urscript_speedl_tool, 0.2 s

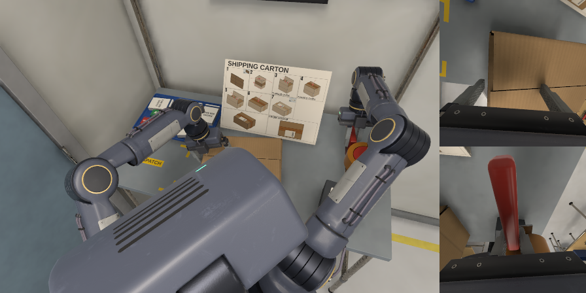R 370 799 588, -7 92 -39, 99 0 -17, 22. L -95 778 548, 26 96 -4, 96 -26 -12, 109. Base. Camera 1832, -8 79 60, 99 10 0

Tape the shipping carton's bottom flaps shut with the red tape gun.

speedl(in_tool([0.001, -0.002, 0.000, 0.00, 0.00, 0.00]), a=5) # right
rq_move(254) # right
speedl(in_tool([0.076, 0.017, 0.004, 0.00, 0.01, 0.05]), a=5) # left
rq_move(2) # left
set_base([-0.057, 0.038, 0.01])
